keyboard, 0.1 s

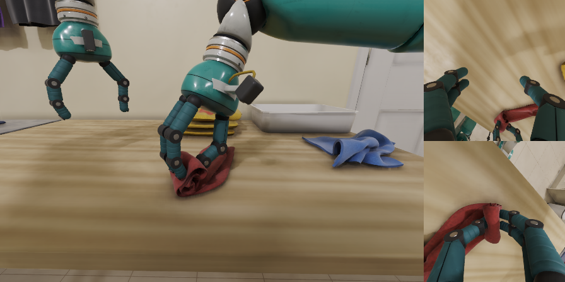R -36 113 240, -34 91 -23, -75 -41 -53, 10, tips 0 -14 145, 12 14 147, -12 13 146. L -236 44 376, 1 100 0, 69 -1 72, 91, tips 0 54 146, 12 -54 147, -12 -54 147. Base. Head 0 17. Camera 927, 0 30 96, 100 0 0

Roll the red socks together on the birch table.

R> d1 w1 i1 l1 z12 thumb 0 -2 0 index 0 1 0
